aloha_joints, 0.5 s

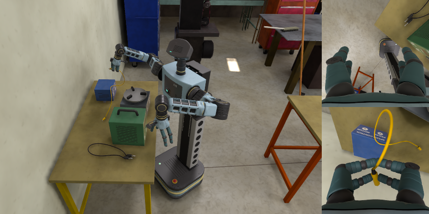R joints 119 122 -90 114 -108 101 98, 280 -612 303, 25 -27 -93, 38 91 -16, 0, tips 19 -3 109, 19 7 110, -19 11 107, -19 -12 108. L joints 144 60 -125 101 -63 99 -55, 436 311 383, 0 0 -100, 0 -100 0, 112, tips 19 66 131, 19 -66 131, -19 -66 131, -19 66 131. Torso joints 756. Base. Camera 935 998 1268, -45 -63 -63, -81 58 1
[2.515, 1.044, -2.181, 1.754, -1.103, 1.731, -0.964, 1.00, 0.019, 0.066, 0.131, 0.019, -0.066, 0.131, -0.019, -0.066, 0.131, -0.019, 0.066, 0.131, 2.074, 2.134, -1.571, 1.998, -1.876, 1.761, 1.704, 0.00, 0.019, -0.003, 0.109, 0.019, 0.007, 0.110, -0.019, 0.011, 0.107, -0.019, -0.012, 0.108, 0.756, 0.000, 0.000, 0.000]

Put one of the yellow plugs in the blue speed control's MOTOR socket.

[2.514, 1.042, -2.181, 1.752, -1.103, 1.730, -0.964, 1.00, 0.019, 0.066, 0.131, 0.019, -0.066, 0.131, -0.019, -0.066, 0.131, -0.019, 0.066, 0.131, 2.012, 2.300, -1.804, 1.870, -1.895, 1.623, 1.787, 0.00, 0.019, 0.010, 0.097, 0.019, -0.013, 0.091, -0.019, -0.004, 0.095, -0.019, 0.004, 0.095, 0.756, 0.000, 0.000, 0.000]
